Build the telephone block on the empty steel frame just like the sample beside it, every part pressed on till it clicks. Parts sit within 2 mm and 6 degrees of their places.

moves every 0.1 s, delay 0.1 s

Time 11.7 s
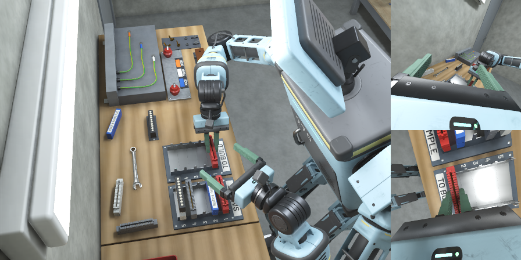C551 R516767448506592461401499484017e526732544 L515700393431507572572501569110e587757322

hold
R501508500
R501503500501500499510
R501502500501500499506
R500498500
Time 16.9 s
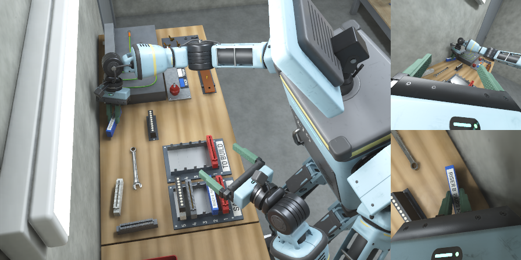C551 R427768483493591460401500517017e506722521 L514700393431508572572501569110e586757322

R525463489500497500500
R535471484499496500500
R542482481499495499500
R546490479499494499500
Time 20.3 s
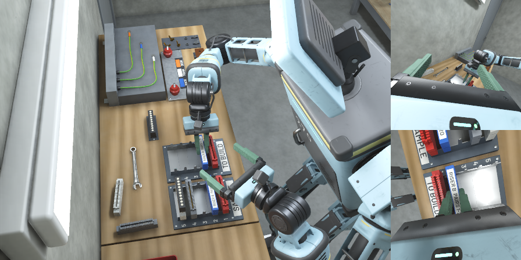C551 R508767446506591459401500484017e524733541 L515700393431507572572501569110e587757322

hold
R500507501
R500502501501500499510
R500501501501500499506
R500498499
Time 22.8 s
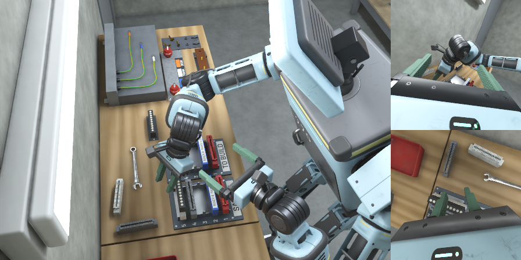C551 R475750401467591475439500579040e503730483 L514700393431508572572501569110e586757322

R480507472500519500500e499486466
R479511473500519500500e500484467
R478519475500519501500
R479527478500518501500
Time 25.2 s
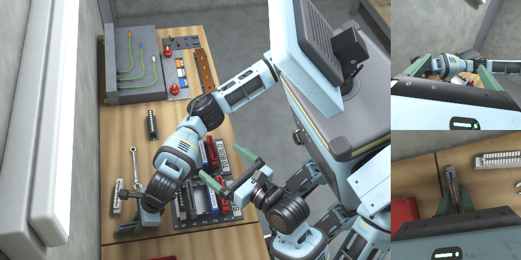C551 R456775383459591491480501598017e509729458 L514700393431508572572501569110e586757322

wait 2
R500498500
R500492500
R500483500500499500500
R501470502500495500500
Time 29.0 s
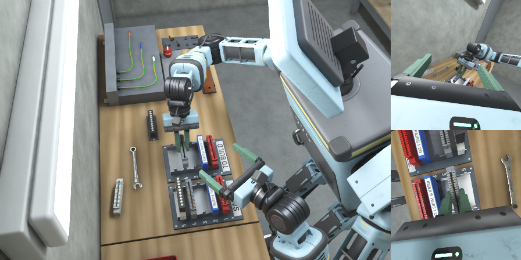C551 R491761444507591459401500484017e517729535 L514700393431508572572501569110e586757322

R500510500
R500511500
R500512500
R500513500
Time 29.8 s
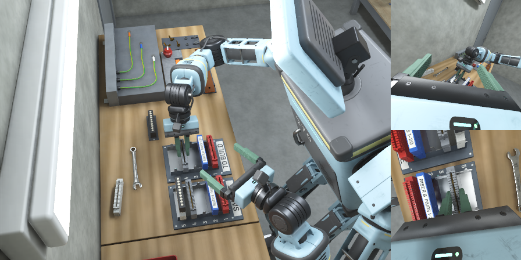C551 R491767444507591459401500484017e518731536 L515700393431507572572501569110e586757322

hold
R500507500
R500503500501501499510
R500501500501501499506
hold
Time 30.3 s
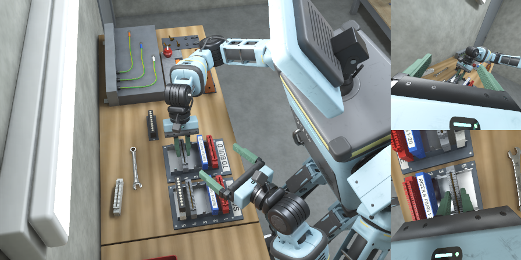C551 R491768444507591459401501484023e518731536 L514700393431508572572501569110e586758322

hold
R500498500
R500493500
R500486500
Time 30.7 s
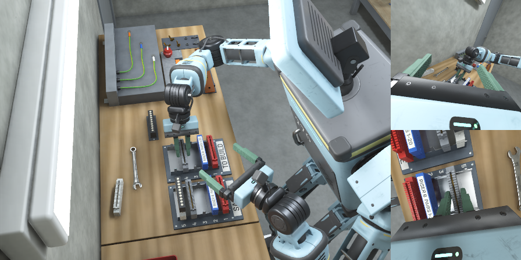C551 R491765444507591460401501484023e517730535 L514700393431508572572501569110e586757322

R500477500
R497471499
R484474491500501500500
R469483482500502500517
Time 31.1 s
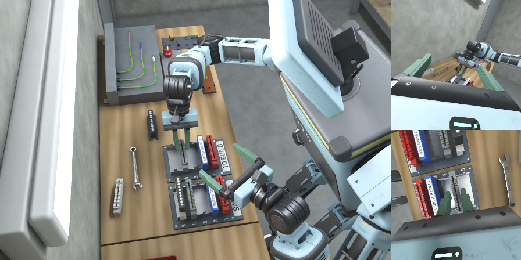C551 R487754441506591459401500485023e514727533 L514700393431508572572501569110e586757322

R459492477500502500500
R455498476499503500500
R455500476499503500500
R455501476500503501500
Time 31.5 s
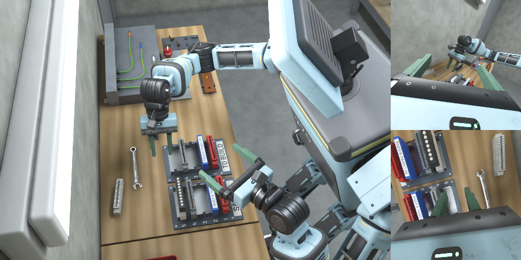C551 R470753432506591458401501489040e506726517 L514700393431508572572501569110e586757322

R455501475500503501500
R455501475499503501500
R455501476499503501500
R457503477500503501500
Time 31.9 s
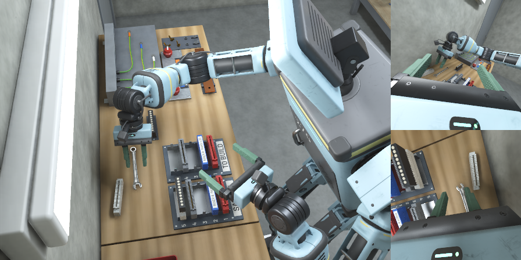C551 R451753421504591458400501493040e500721499 L514700393431508572572501569110e586757322

R466514479500503501500
R476526482500503501500
R487528488
R495521493
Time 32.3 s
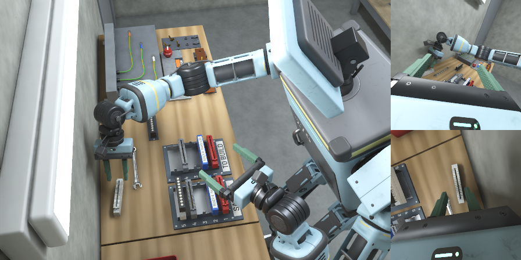C551 R440761413502591458400500496040e499719484 L514700393431508572572501569110e586757322

R499513498
hold
hold
hold
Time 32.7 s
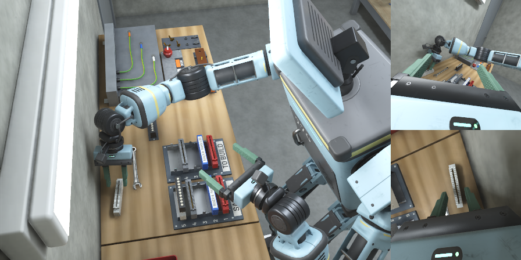C551 R440764413501591458400500496040e500720483 L514700393431508572572501569110e586757322

R500506497
R500512494
R500518491
R500519490499501500500
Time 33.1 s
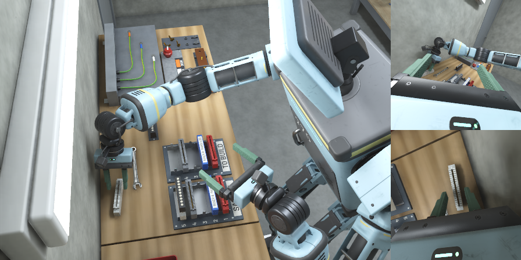C551 R439769411501590457400500496040e500721480 L514700393431508572572501569110e586757322

R501518492
R500513494500500500500
R500507497
hold
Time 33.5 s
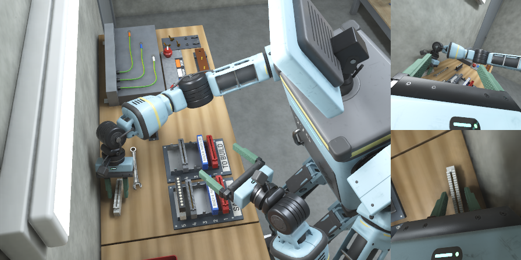C551 R440774408501590457400500497040e501723476 L514700393431508572572501569110e586757322

hold
hold
R500500500500500500460
hold
hold
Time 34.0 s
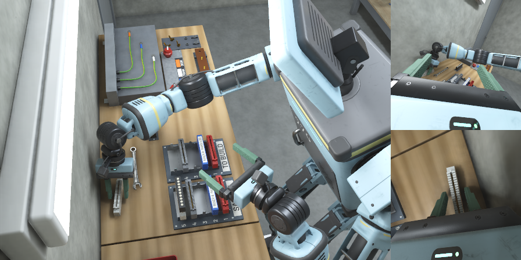C551 R440775408501590457400500497019e501723477 L514700393431508572572501569110e586757322

hold
hold
hold
R500496500
R500489500
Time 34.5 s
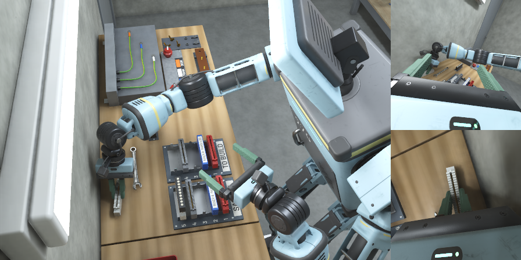C551 R440774408501590457400500497017e501723477 L514700393431508572572501569110e586757322

R502477502
R508465506500499500500
R516462513500498500500
R526467521500497500500
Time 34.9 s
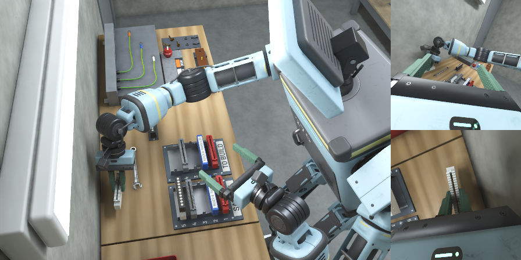C551 R445759412501590457400499495017e500720485 L514700393431507572572501569110e586757322

R533477527500497499500
R537487530500496499500
R540495531500496499500e511514545
R540499531500496499500
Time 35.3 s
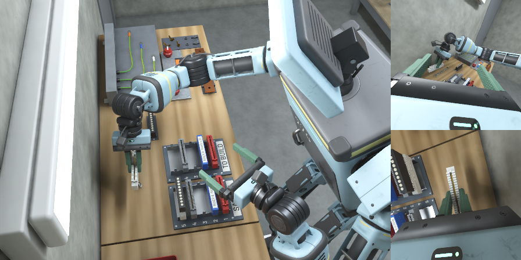C551 R459754423503590457400499491017e502724505 L514700393431508572572501569110e586757322

R540501532500496499500
R540502532500496499500
R538505530500497499500
R534509526500497499500
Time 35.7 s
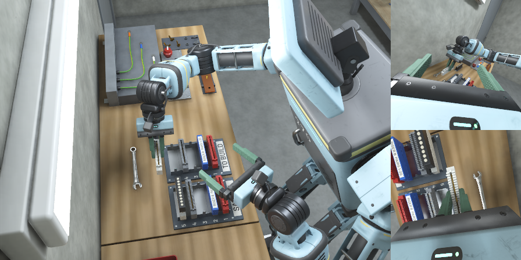C551 R477756438506590458401500485017e509727524 L514700393431508572572501569110e586757322

R526512520
R515512511
R506509505
R502505501
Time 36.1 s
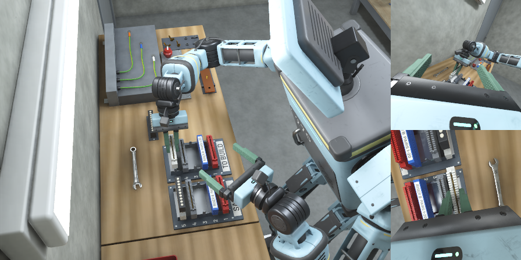C551 R483760442507590458401500484017e514729531 L514700393431508572572501569110e586757322

hold
R500500500
hold
R499502500
R500507500
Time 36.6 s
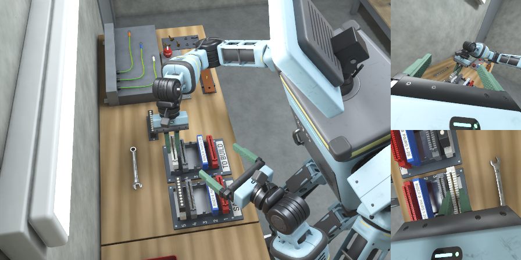C551 R483761442507590458401500484017e514729532 L514700393431508572572501569110e586757322

R501511500500499500500
R500510500
R499510500
R500512500
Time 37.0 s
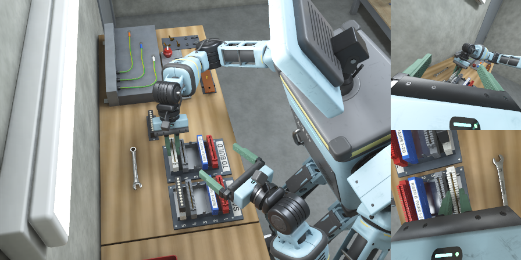C551 R483765442507590458401500483017e515731532 L514700393431508572572501569110e586757322

R500513500
R500513500
R500514500
hold
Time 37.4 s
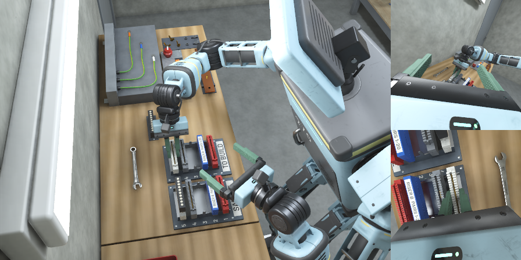C551 R483767442507590458401500483017e516732532 L515700393431507572572501569110e587757322

hold
hold
hold
R500508500
R500503500501500500510
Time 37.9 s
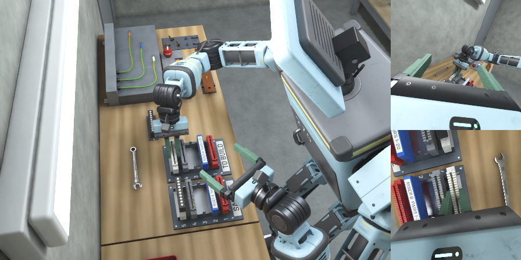C551 R483767442507590457401500483017e516732532 L515700393431508572572501569110e587758322

R500501500501500500506
R500498499
R501491500
R500484501
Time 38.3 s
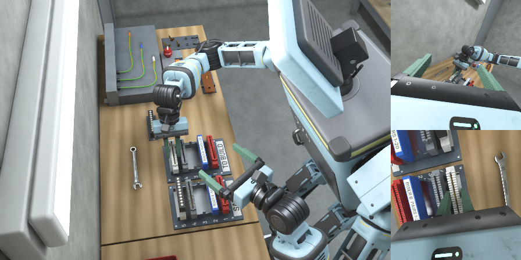C551 R483766442507591458401500483023e515731532 L514700393431508572572501569110e586757322

R497476506
R493473513
R486481529
R479493543500500500517
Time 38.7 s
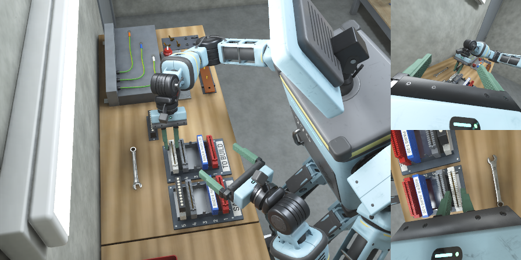C551 R480756449507591458401500483023e515726535 L514700393431507572572501569110e586757322

R476500551501500500500
R475501551
R475501551501500500500
R475501550
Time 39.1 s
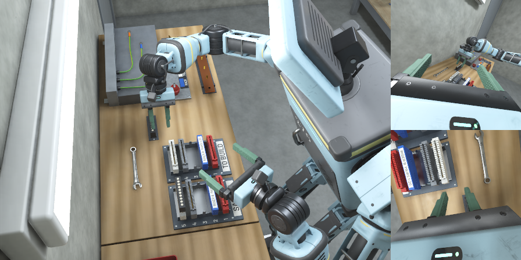C551 R469756471507591459401500483040e521722544 L514700393431508572572501569110e586757322

R476504548501500500500
R479509543
R488515525501500501500
R496518506
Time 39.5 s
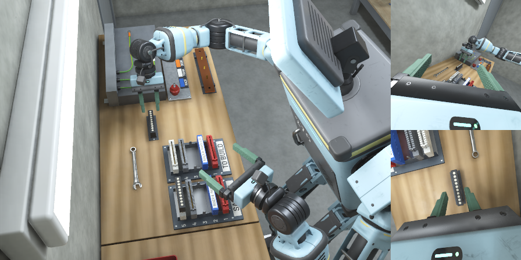C551 R461760488507591460401500483040e523720548 L514700393431508572572501569110e586757322

R500512497
hold
hold
hold
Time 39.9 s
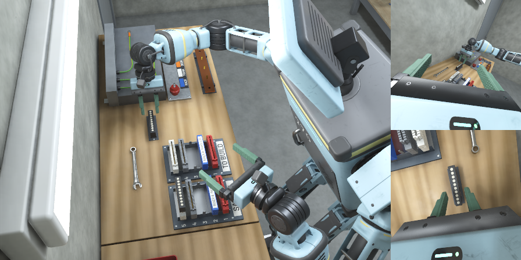C551 R461763487507591460401500483040e523721547 L514700393431508572572501569110e586757322

R501506497
R501512493500501500500
R502518490
R502520490
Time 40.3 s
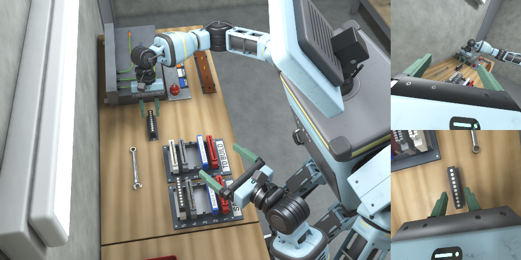C551 R461767485506591460401500484040e523723546 L514700393431508572572501569110e586757322

R502519492
R501514494
R501507497
hold
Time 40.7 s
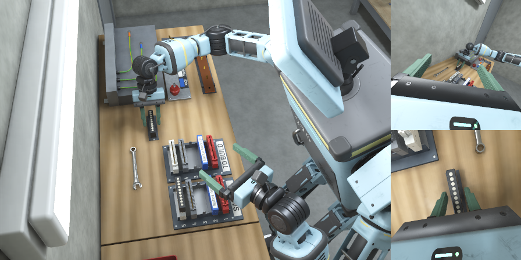C551 R462773482506591460401500484040e523726545 L514700393431508572572501569110e586757322

hold
hold
R500500500500500500460
hold
hold
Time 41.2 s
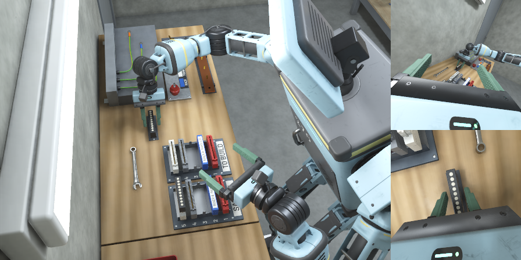C551 R462773482506591460401500484026e523726545 L514700393431508572572501569110e586757322

hold
R500499500
R500493500
R500485499
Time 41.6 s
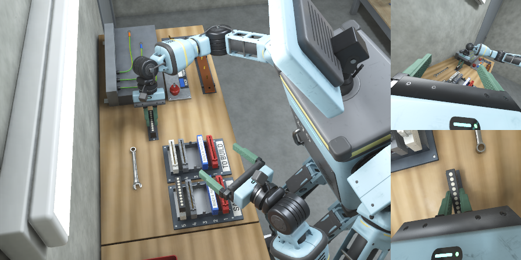C551 R462772482506591460401500484018e523725545 L514700393431508572572501569110e586757322

R501473498
R503464494
R509459483
R515461471
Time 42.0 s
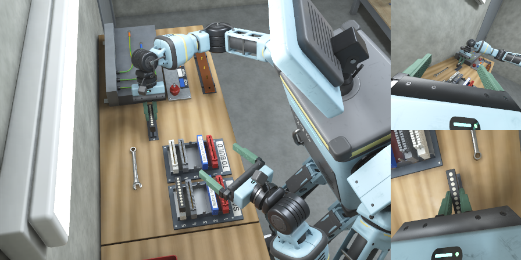C551 R463760480506592460401499484018e522721545 L514700393431508572572501569110e586757322

R520471461
R524483455500500499500
R526494451
R525500451e487506480
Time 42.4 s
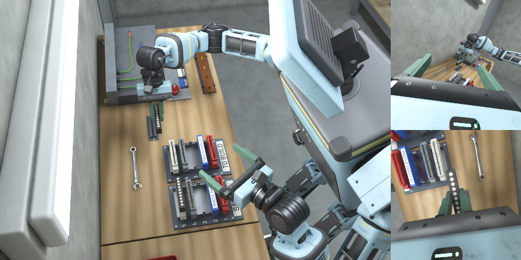C551 R474749460506592461401500484018e516722539 L514700393431508572572501569110e586757322

R524505454
R521508460
R515511472
R508511486
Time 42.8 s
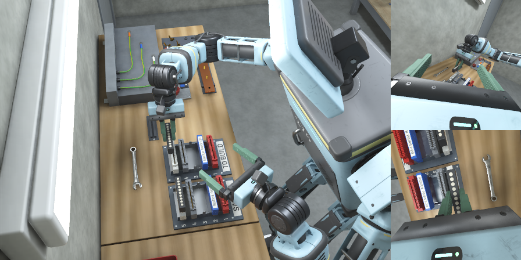C551 R483753443506592461401500484018e512726530 L514700393431508572572501569110e586757322

R503507495
hold
hold
hold
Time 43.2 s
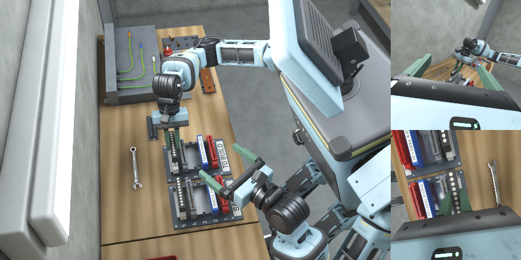C551 R483755442506592460401500484018e512727530 L514700393431508572572501569110e586757322

R500505501500499500500
R500509501
R500510501
R500509501
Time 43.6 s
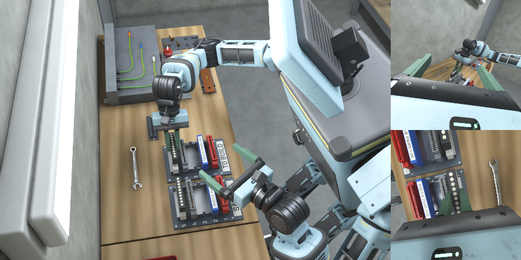C551 R483758442507592460401500483018e513728530 L514700393431508572572501569110e586757322

R500509500
R500510500
R500511500
R500514500
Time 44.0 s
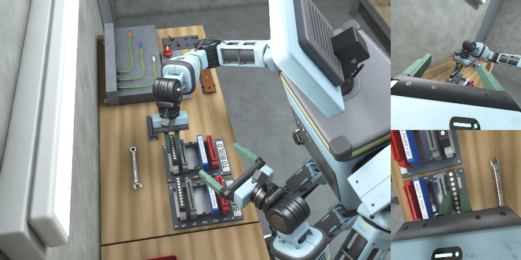C551 R483760442506591460401499483018e514729531 L515700393431507572572501569110e586757322

R500515500
hold
hold
R500508500
R500503500501500500510
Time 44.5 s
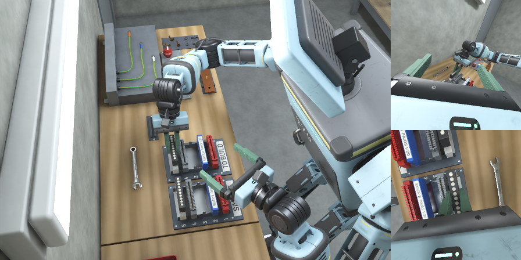C551 R483760442507591460401500483018e514729531 L515700393431508572572501569110e587758322

R500502500501500500506
hold
hold
R500498500
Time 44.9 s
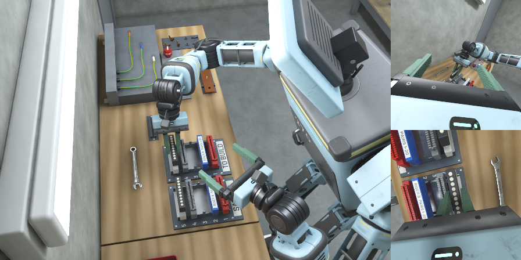C551 R483760442507592461401500483024e513729530 L514700393431508572572501569110e586757322

R500492500
R500485500
R500476501
R501468504
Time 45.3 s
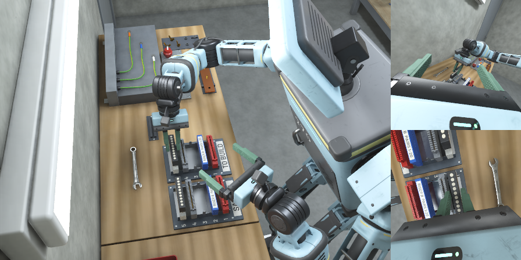C551 R483754442506592460401500483024e512727530 L514700393431508572572501569110e586757322

R502462514
R503460524500500500536
R503464533
R504471536
